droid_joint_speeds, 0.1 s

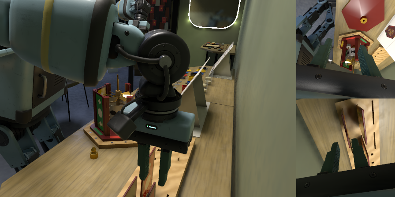R joints 120 57 -121 69 105 -79 115, 525 -502 207, 0 -1 -100, -96 28 0, 24. L joints 128 78 -103 110 -57 92 -75, 357 353 320, -13 -40 -91, 95 -32 1, 50. Torso joints 498. Base. Camera 533 -796 468, -7 93 -37, 99 10 4

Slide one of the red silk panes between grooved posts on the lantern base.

[-0.18, 0.01, 0.01, 0.04, -0.05, 0.18, 0.04, 0.78, 0.00, 0.00, 0.00, -0.01, 0.00, 0.00, 0.00, 0.54, 0.000, 0.000, 0.000, 0.00]
